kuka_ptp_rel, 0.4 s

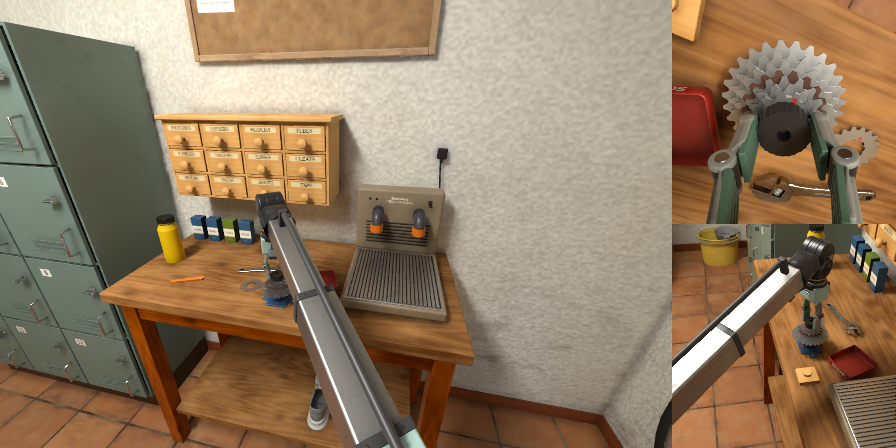R joints -38 107 227 218 0 -107 -168, 732 533 107, 0 0 -100, -43 90 0, 39. Torso joints 461. Base. Camera 45 190 606, 89 20 -41, 22 -98 0

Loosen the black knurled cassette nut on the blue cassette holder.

PTP_REL {A1 0.01, A2 0.00, A3 0.0, A4 0.0, A5 0.02, A6 -0.01, A7 5.44}
GRIP(54.2)
